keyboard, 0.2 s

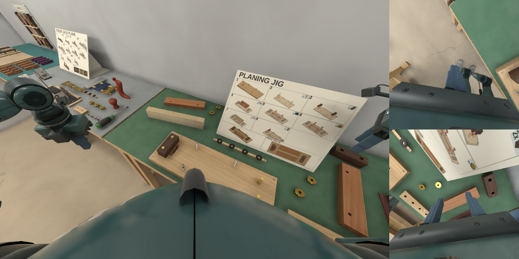R 508 328 230, -3 100 -2, 79 4 62, 54. L -380 378 258, -1 100 0, 98 1 18, 0. Base. Head 0 49. Camera 509, 0 75 66, 100 0 0

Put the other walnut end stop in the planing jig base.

R> d42 f20 w9 i1 q4
